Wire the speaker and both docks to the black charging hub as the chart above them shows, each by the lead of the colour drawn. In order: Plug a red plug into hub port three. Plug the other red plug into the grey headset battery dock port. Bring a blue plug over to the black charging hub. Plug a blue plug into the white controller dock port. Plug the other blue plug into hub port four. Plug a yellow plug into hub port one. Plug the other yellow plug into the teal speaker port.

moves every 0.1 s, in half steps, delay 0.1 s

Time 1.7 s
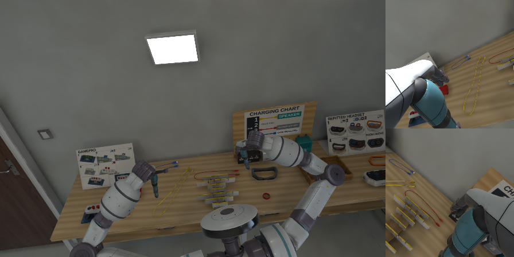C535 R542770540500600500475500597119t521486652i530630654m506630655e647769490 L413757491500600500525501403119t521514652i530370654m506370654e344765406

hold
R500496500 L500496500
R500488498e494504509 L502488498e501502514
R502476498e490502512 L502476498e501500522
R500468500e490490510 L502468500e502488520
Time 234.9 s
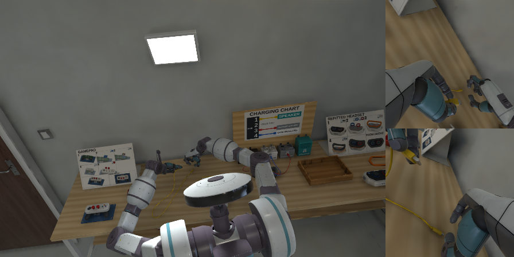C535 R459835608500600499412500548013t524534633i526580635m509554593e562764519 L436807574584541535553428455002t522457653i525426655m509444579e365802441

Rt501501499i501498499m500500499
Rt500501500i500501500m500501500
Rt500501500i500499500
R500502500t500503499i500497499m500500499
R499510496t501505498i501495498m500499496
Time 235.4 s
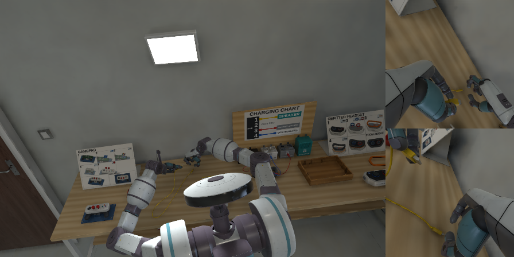C535 R459835608499600499412500548010t524536633i526578635m509555592e562764519 L436807574584541535553428455002t522457653i525426655m509444579e365802441

R496518493t500501500i500501500m500500501
R496526493
R497530495i499504502
R497526497
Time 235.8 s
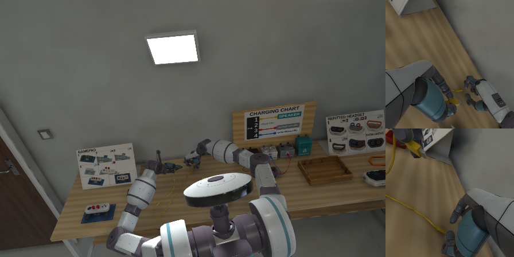C535 R458839607500600499412500548009t525537633i526579635m509554593e562766519 L436807574584541535553428455002t522457653i525426655m509444579e365802441

R500516498
R500506500
hold
hold
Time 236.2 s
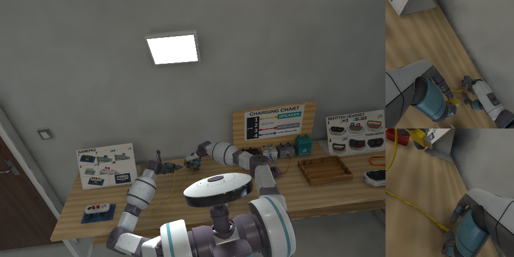C535 R458842606500600499412500548010t524537633i526580636m509555593e561768518 L436807574584541535553428455002t522457653i525426655m509444579e365802441

hold
R500502502
R502504502
R502506500502502498500
R502506500
R500506500500502500500
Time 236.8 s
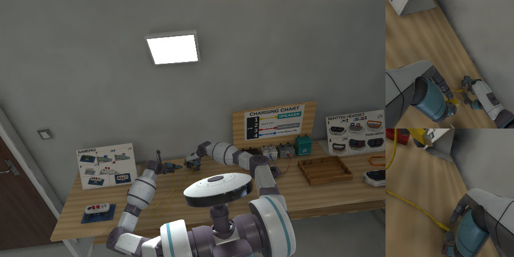C535 R459843607500600500413500549010t524537633i526580636m509555593e561769518 L436807574584541535553428455002t522457653i525426655m509444579e365802441

R500508500500502500500
R500510500
R500510500
R500510500
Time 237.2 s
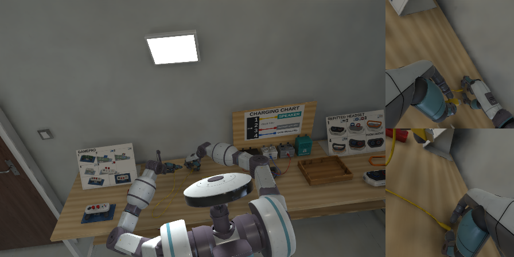C535 R458845607500600500413500550010t524537633i526580636m509555593e561769518 L436807574584541535553428455002t522457653i525426655m509444579e365802441

R500508500
R500510500
R500510500
R500500500
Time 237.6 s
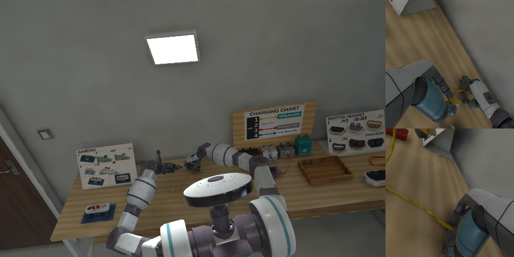C535 R458846607500600500413500550010t524537633i526579635m509555593e561770518 L436806574584541535553428455002t522457653i525426655m509444579e365802441

hold
hold
hold
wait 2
R502500500t500503500i501498500
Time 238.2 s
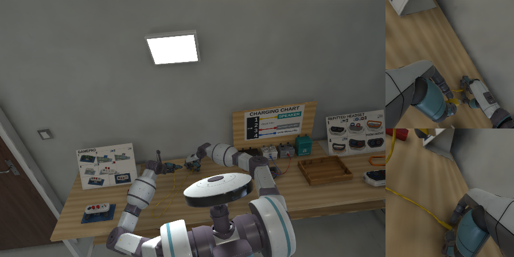C535 R458846607500600500413500550010t524537633i526580635m509555593e561770518 L436807574584541535553428455002t522457653i525426655m509444579e365802441

Rt500506500i501495500
hold
Ri500495500
Rt500502500i500495500
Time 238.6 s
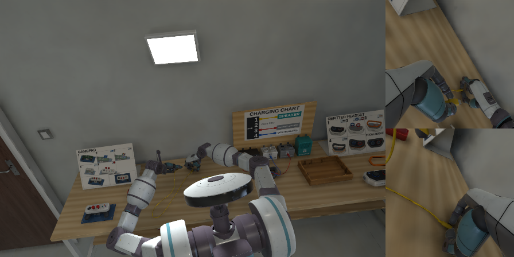C535 R459846607500600500413500550002t524542633i527575635m509555593e561770518 L436807574584541535553428455002t522457653i525426655m509444579e365802441

Ri500495500
Rt500503500i501495500
Rt500503500i501495500
Rt500504500i500499500
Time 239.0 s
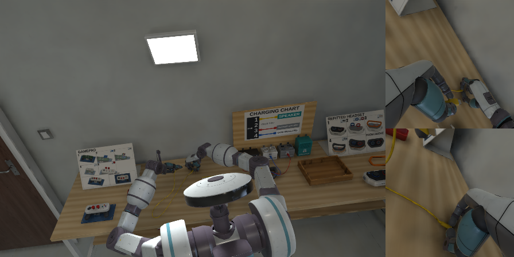C535 R459846607500600500413500550000t524544634i527569636m509555593e561770518 L436807574584541535553428455002t522457653i525426655m509444579e365802441

R500502500t500501499i500499499m500500499
Rt500502498i500497498m500500496
hold
Rm500500496
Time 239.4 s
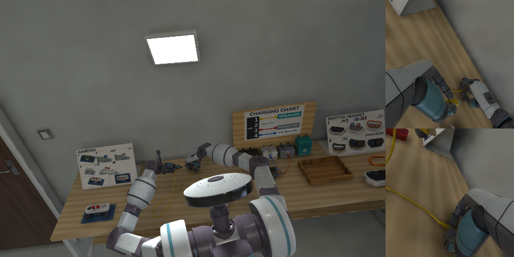C535 R459846607500600500413500550000t524545633i527569635m509555590e561770518 L436807574584541535553428455002t522457653i525426655m509444579e365802441

R500502500t501503499i501497499m500500496
Rm500500496
Rm500500496
hold
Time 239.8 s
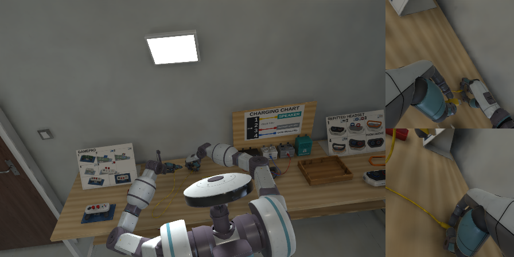C535 R459846607500600500413500550000t524545633i528569635m509555586e561770518 L436807574584541535553428455002t522457653i525426655m509444579e365802441

hold
R500498500 L498488500500496502500
R500494500 L496472501501494506500
R500484500 L494454499502490508500
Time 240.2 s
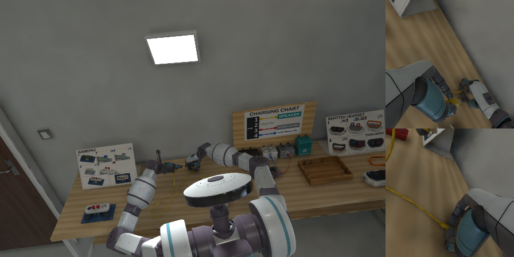C535 R459846607501600500413500550000t525545633i528568636m509555584e561770518 L436805575583541536555429456002t522457653i525426655m509444579e365802441

R500476500t500504499i500496498m500500499 L492444500500486510500
R500458500m500500498 L492436500501484512500
R500440500t501505498i501495497m500501497 L494436499501484512500
R502418500503500503500t501505498m500501497e526460507 L494438499501486512500e495464526
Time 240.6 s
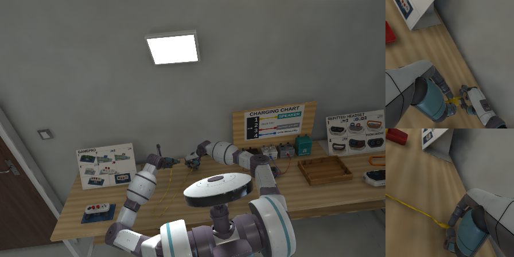C535 R459839607500600500413500550000t524545633i527568636m509555583e562768518 L434793575576547545564434461002t522457653i525426655m509444579e364797444

R503406497504500507500e536456505 L492438502501486512500
R506394499506502509500e541456502 L492436502501486512500
R505390497506502511500m500500498e541456502 L494438501501486512500
R505390497506500511500e539458500 L494438499501484512500
